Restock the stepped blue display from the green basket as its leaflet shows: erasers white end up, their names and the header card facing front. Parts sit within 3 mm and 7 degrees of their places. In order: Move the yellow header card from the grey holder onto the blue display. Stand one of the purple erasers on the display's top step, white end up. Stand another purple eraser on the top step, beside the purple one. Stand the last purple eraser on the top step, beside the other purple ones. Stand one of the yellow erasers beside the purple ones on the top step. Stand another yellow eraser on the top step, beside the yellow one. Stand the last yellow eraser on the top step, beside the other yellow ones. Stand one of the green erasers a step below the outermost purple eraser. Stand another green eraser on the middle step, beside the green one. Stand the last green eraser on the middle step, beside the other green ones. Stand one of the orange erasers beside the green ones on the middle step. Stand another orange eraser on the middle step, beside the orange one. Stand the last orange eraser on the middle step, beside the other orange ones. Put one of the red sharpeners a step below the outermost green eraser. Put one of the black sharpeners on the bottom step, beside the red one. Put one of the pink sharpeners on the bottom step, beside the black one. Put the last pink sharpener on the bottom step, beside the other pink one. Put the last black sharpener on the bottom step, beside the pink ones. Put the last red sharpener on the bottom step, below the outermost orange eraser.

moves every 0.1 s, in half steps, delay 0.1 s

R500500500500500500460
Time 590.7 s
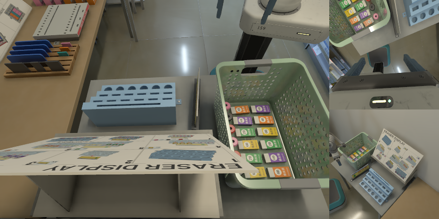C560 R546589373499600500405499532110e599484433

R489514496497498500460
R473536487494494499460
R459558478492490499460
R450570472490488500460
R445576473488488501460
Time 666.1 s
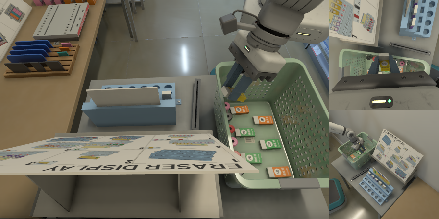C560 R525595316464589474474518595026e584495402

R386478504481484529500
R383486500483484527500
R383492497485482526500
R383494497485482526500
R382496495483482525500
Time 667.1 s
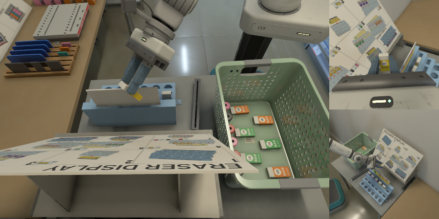C560 R463590315444551435435521573026e554509402

R389510498483480527500
R391512504483478527500
R396512510483476527500
R405518526485472524500
R419524542488470521500
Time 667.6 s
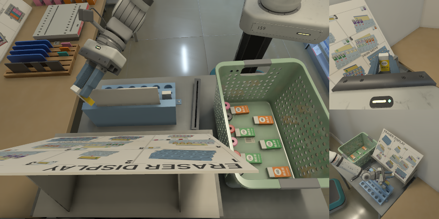C560 R435593316450527417417512554026e531531404

R441532558493466518500
R463540565498464514500
R488550561500464510500
R511558552500464507500
R523564535502464503500
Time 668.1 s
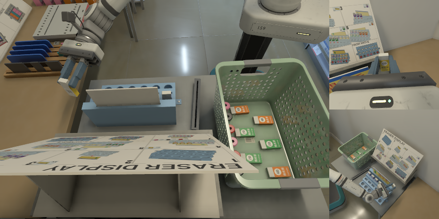C560 R424602330474519405404502527026e518549412

R528566521504468502500
R526556508501476502500
R520538500501484502500
R513520498501490502500
R506508498
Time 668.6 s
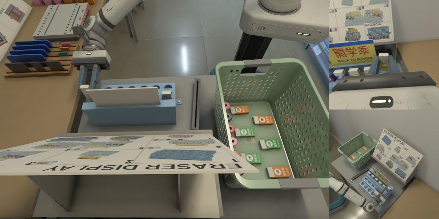C560 R430617335498521402400500502026e512566416

R502502499
hold
hold
hold
R501512502502498499500
R501522502
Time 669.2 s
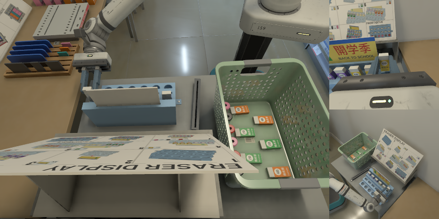C560 R431618335500521402400499500026e512567416

R498522501
R500514500501500502500
R501512502
R500512500
R500516500
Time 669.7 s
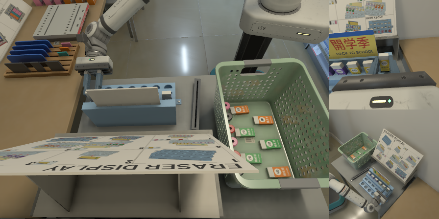C560 R431623335501522402400499499026e512571416

R500520500
R500520500
R500516500
R500508500
hold
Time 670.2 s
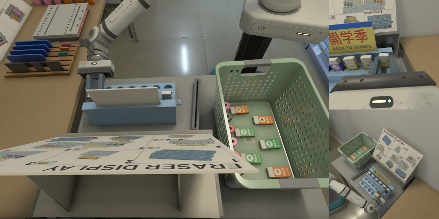C560 R431628335501522402400499499026e511575416

hold
hold
R500500500500500500511
hold
hold
hold
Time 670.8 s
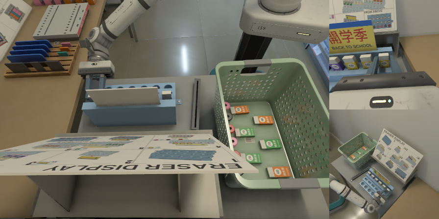C560 R431628335501522402400499499036e511575415

hold
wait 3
R501484519
R504466539
R514454542502506496500
R530456530505512494500
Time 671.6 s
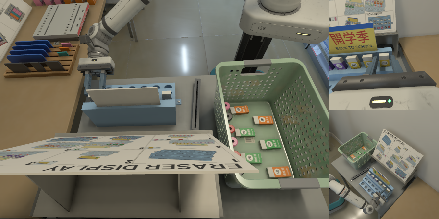C560 R431625339501522402400499499037e511570418

R546458515507516492500
R556462506508520491500
R566466496510524490500
R577468490513526490500
R588468487514528489500
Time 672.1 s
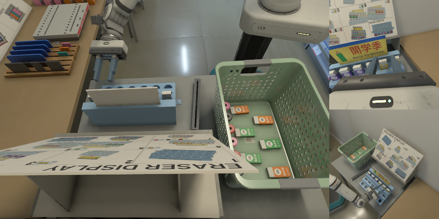C560 R446613343484529406402507519037e525532418

R595468487516532488500
R599470486516532488500
R601470485516530485500
R599472482518528484500
R600476481518528484500
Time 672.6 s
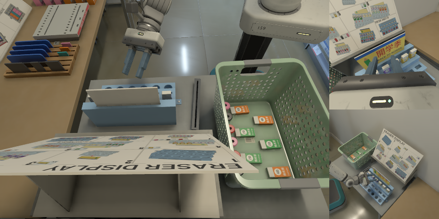C560 R472605339462545419413513548037e551506413

R602480477519526481500
R601482472519524479500
R602484469518522477500
R603488468519522476500
R604490465519522476500
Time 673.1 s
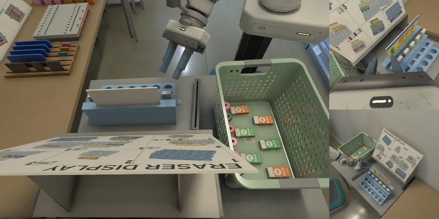C560 R497600333455563437429517568037e571495412

R604492465518522474500
R605500464518522474500
R605508464519522476500
R599518466519520476500
R591528468518520474500
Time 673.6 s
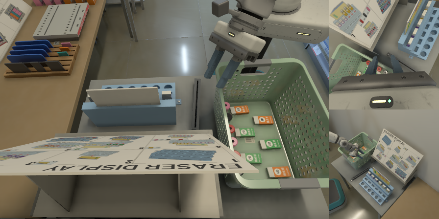C560 R528599322462584461452518586037e587492407

R579544469519520471500
R572558469517518470500
R563568471517516470500
R556570471516516468500
R551574472516514468500
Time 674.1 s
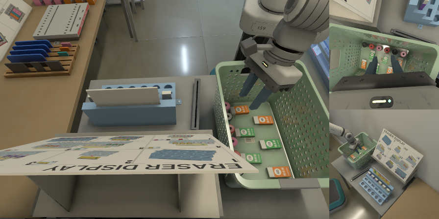C560 R548613314481597482472512595037e586500391

R550576473515512466500
R548576474512512466500
R545574474512512466500
R544574475512512466500
R544572475511512467500
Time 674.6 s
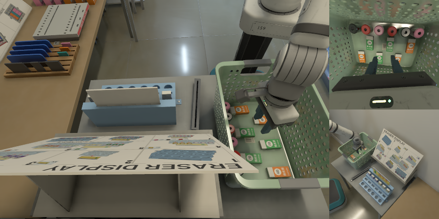C560 R560632308508600495485506599037e581513376

R537560480509510471500
R531548485507508475500
R520534490504506482500
R512520493502504489500
R505508496
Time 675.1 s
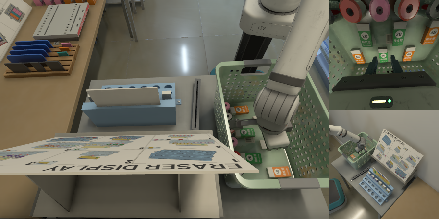C560 R570647303532595502495500600037e576528365

hold
hold
R501508502
R501518502
R501522502
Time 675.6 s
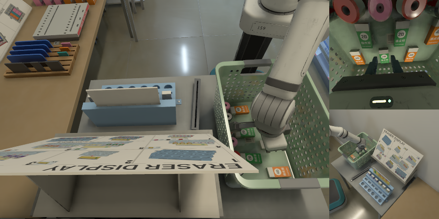C560 R570650302534594501496500600037e576530364

R500520500
R500520500
R500518500
R500512500
R500508500
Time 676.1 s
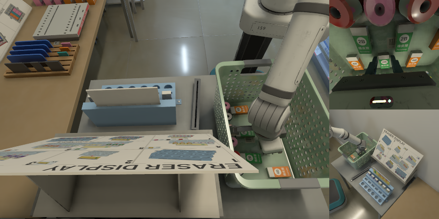C560 R570655302534594501495500600037e575533362

hold
hold
R500498500500498500463
hold
hold
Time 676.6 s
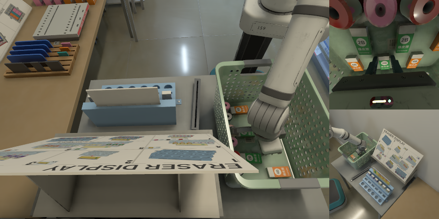C560 R570656302534594502495500600032e575534362

hold
hold
hold
R500476500
R498448501
R489424508496496508500
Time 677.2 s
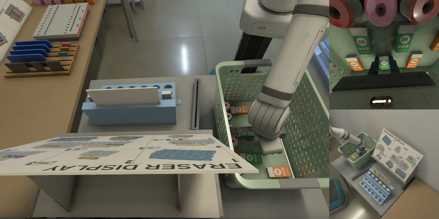C560 R570652302534594502495500600026e576531364

R474412515493492518500
R463410520492490526500
R456418525488486531500
R453426527487484532500
R450430527487484532500
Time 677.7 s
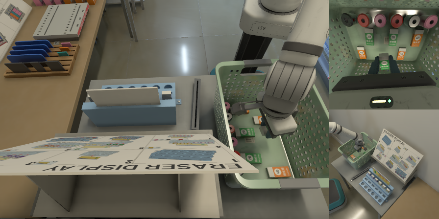C560 R562630307514599495485507599026e581511378

R450434527487484532500
R452436526485484534500
R452436526485484534500
R450436527484484532500
R450436530484482529500
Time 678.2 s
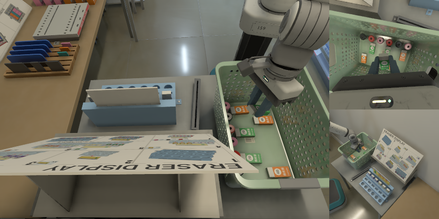C560 R548612314485597481467513593026e587498395

R450436530484482529500
R449438528483480527500
R446442528481480529500
R444450529481478529500
R444460532483478527500
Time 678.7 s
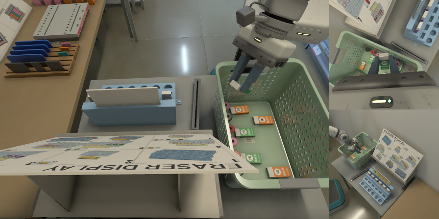C560 R534596322466585461446516583026e590490412

R439476532485478526500
R437492532485476526500
R435512533483474525500
R437526536484474522500
R441536538485472521500
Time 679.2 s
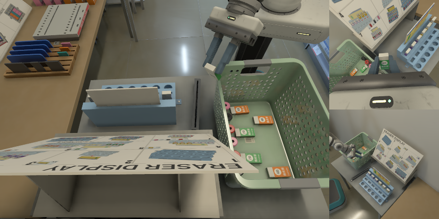C560 R518594331459569440425512565026e584489417

R444544539485472521500
R449552538484470519500
R453554540485468516500
R457554539486466511500
R457554537484466509500
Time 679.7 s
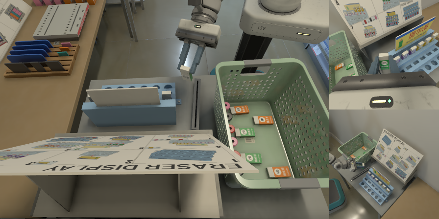C560 R504607341469553421408505539026e561499415

R458556531484466509500
R462556526484466509500
R469554515485468506500
R473550507486474505500
R480538500489480506500
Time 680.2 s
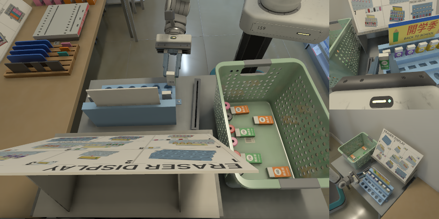C560 R494622348493539408400502508026e536518417

R486524495492488503500
R492512496496494501500
R497506500498496501500
R500502500
hold
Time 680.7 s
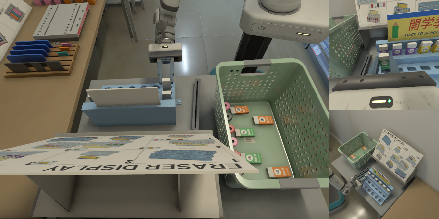C560 R491627348501534406400500499026e531524417

hold
R500510500
R500518500
R500520500
R501516502
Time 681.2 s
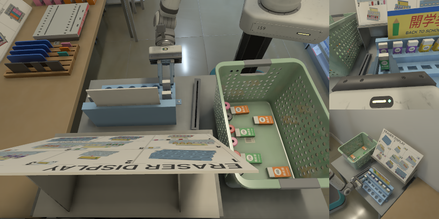C560 R491630348501534406400499499026e529527416

R501512502
R500512500
R500516500
R500520500
R500518500
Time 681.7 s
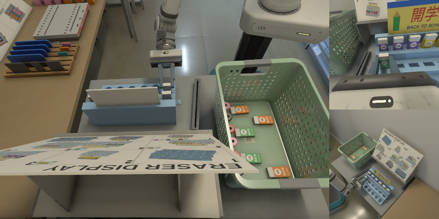C560 R491634348501534406400499499026e528529416

R500514500
R500510500
R500504500
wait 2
R500500500500500500510
hold
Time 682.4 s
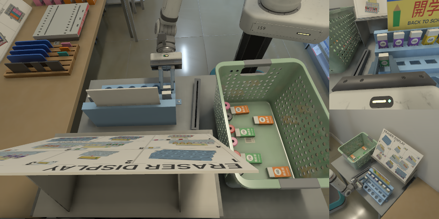C560 R491637348501534406400499499026e526532415

hold
hold
hold
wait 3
R500482517
R502462533502502499500
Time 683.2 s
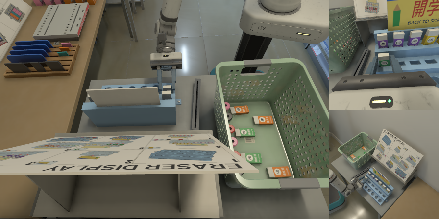C560 R491637348501534406400500499036e527530416

R513442528506512495500
R525432507511522492500
R535436479514526489500
R538446464516530488500
R541452455515532486500
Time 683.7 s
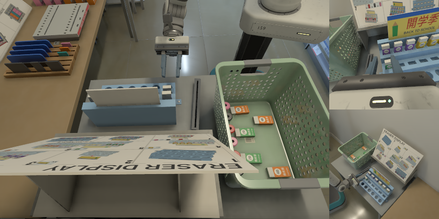C560 R496622351490541409401504513036e539514418

R544454452515532486500
R546454451515532486500
R546456451515530486500
R549458452516530485500
R552458452515530484500
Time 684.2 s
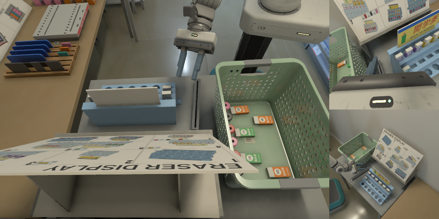C560 R508610338471556422411513543036e565498412

R557462453514528482500
R558468454516528481500
R559474456516526478500
R563482458516524478500
R562494459516524478500
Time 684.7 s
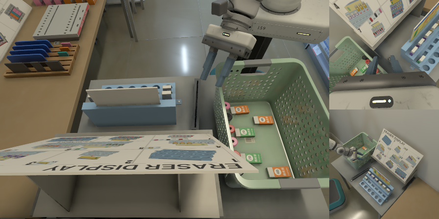C560 R523600325463572441429519567036e583491411

R563504458517524475500
R560520460517524475500
R554532462518524477500
R545544464518524477500
R538552464517522475500
